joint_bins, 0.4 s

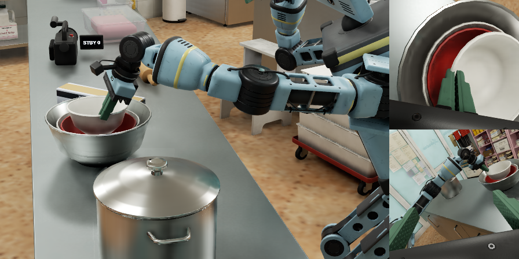R joints 83 40 4 132 -77 72 27, 386 -168 371, 35 94 -7, 88 -35 -32, 110. L joints 126 30 -79 44 -102 79 44, 755 353 154, 44 -1 -90, 46 -86 23, 2. Torso joints 389. Camera 280 1851 797, 14 -90 -40, -99 -16 1

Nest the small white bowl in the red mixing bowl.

128 128 128 128 128 128 128 255 118 134 127 140 126 120 135 1 128
